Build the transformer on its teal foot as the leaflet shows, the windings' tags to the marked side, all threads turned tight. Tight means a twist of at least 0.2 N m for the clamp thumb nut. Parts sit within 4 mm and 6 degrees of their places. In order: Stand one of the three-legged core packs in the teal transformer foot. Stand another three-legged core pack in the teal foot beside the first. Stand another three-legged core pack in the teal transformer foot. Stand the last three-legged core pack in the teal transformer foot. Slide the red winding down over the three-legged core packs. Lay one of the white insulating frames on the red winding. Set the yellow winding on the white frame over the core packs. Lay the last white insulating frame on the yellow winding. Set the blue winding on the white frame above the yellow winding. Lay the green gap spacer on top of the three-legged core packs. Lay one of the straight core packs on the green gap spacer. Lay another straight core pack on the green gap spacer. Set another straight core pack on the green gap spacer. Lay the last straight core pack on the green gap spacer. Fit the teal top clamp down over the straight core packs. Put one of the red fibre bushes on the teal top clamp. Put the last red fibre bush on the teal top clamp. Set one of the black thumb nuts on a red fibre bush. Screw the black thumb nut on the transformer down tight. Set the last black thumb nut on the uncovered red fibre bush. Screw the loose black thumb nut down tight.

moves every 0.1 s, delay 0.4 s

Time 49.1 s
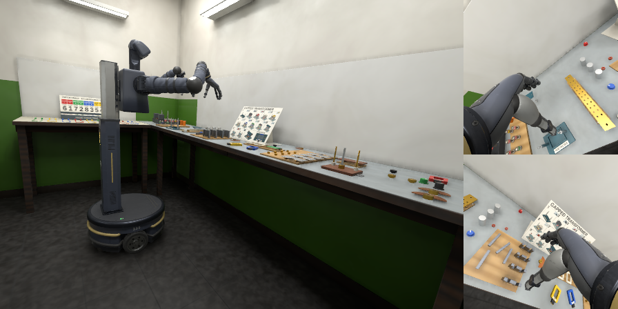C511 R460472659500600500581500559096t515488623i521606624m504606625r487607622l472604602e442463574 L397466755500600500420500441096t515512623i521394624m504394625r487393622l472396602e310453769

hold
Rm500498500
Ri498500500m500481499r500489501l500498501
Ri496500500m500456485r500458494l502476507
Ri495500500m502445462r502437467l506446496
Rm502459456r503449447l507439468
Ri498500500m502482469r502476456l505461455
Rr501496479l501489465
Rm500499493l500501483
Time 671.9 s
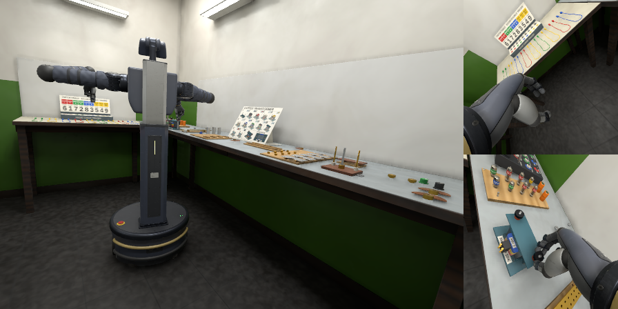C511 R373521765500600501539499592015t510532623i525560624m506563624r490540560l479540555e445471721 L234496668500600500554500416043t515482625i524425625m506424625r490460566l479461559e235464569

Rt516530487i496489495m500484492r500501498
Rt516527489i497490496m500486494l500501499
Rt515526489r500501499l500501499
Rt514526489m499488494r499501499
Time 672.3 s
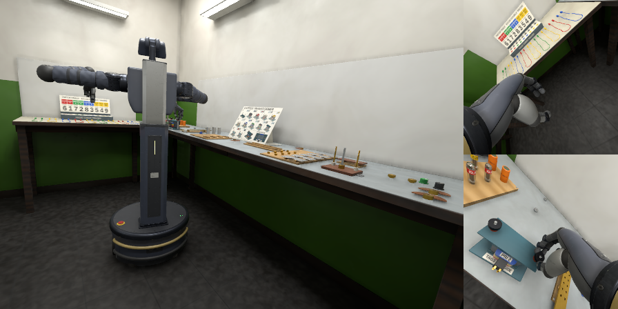C511 R373521765501600501565499576014t507532623i525559624m506563625r490541557l479540552e434473725 L234497668500600500554500416043t515482625i524425625m506424625r490460566l479461559e235464569

Ri497487495m499489495
Rt513527489
Rt508517495i498492497m499493497
Rt501503500i500499500m500499500
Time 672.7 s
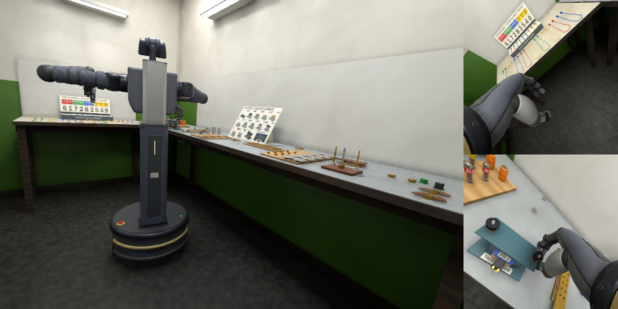C511 R374521765501600501565499576015t511531623i524561625m506561624r490542556l478542551e435472725 L234496668500600500554500416043t515482625i524425625m506424625r490460566l479461559e235464569

Rt500499500i500501500m500501500
Rt500498500i500503500m501503500
Rt501497500i500504500m500504500
Rt502494500i500506500m500506500r501499502l500499501
Rt504493500i500505500m500505500l500500503
Rt504496501i500504501m500504501r500498506l500499504
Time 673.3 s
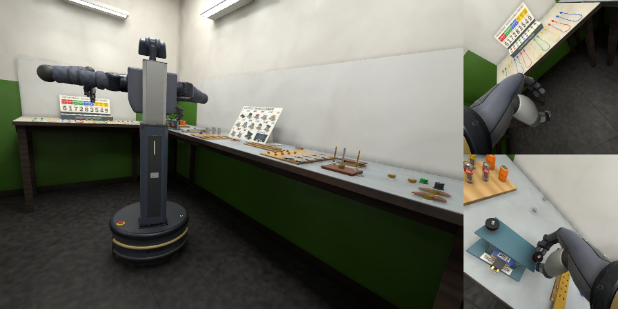C511 R374521765501600501565499576021t510528624i524564625m506564624r489542556l478542551e435472725 L234496668500600500554500416043t515482625i524425625m506424625r490460566l479461559e235464569

Rl501497504
Rt501501500l501498505
R500500500500492500500t501502500i499500500r500500505l501498503
R500501500500473501500r500501503l501500502e524492494
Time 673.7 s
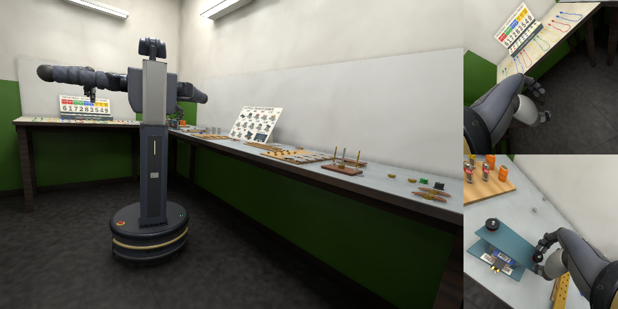C511 R374521765501600501565499576033t514522624i524570625m506570625r490540560l478541554e435472725 L234496668500600500554500416043t515482625i524425625m506424625r490460566l479461559e235464569

R501500500500456501500r500500502l500500502
R501499499500449500500r500500501
R501499499501456500500t500505500i500494500m500495500l500500501
R500500500501475501500r500500501
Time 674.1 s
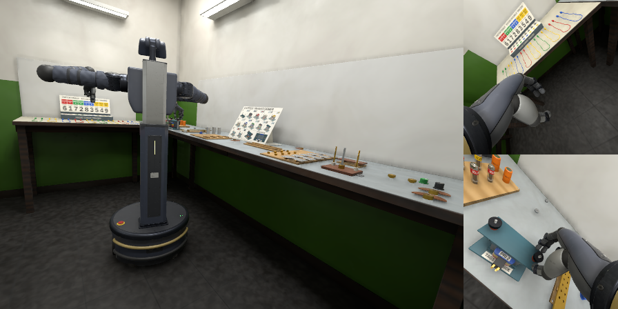C511 R373522765500600501544499590031t515524624i524570626m506570625r490540565l479539558e439471724 L234497668500600500554500416043t515482625i524425625m506424625r490460566l479461559e235464569

R499500500t500505500i500494500m500495500
Rt500499500i500495500m500495500
R500500500500500500500t500502500i500498500m500499500
Rt502516495i499493497m500494497r500500498l500500499
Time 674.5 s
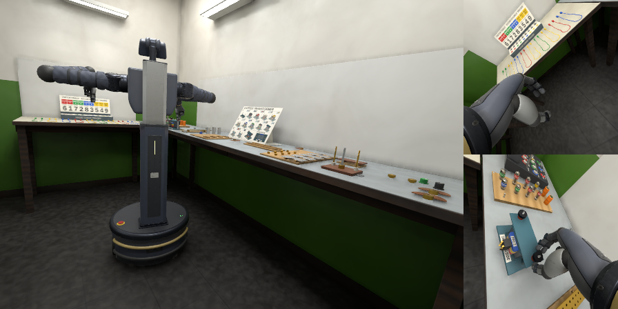C511 R374521765500600502496498600025t515527625i524566626m506567625r490540566l478539559e453470718 L234496668500600500554500416043t515482625i524425625m506424625r490460566l479461559e235464569

Rt504533487i498486494m499487493r500500497l501500497
Rt505539482i497482492m499484492
R500499501500508500500t505540480i497480491m499482491r500500497l501501497
R500499501499528500500t505540479i497479491r500500497l501501497e477499511
R501499501499545500500
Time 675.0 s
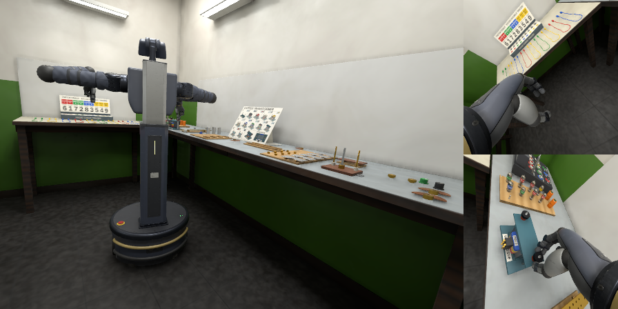C511 R374521765500600502495498600018t515529624i523562625m506562624r490540565l478539559e454470717 L234496668500600500554500416043t515482625i524425625m506424625r490460566l479461559e235464569

R501499501500551499500t506538481i496482493r500500497l500500498
R501499500501544499500t509536483i495486494l500500498e462503512
R502499500501525499500t512531487i495489496m498484493r500501497l500500498
Rt516526490i496492496m498487494l500501498
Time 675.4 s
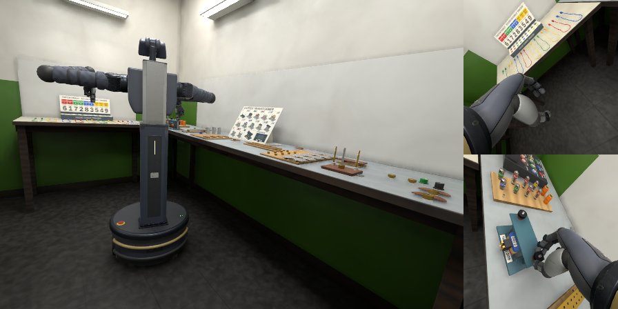C511 R373522765499600501530500595015t511531623i526558624m507563624r490540561l479540555e445471721 L234496668500600500554500416043t515482625i524425625m506424625r490460566l479461559e235464569

Rt518522492i498494497m499488495r500501498
Rt518521493m500487494r500501498
Rt516521493l500501499
Rt515524491i497490496m499485493r500501499
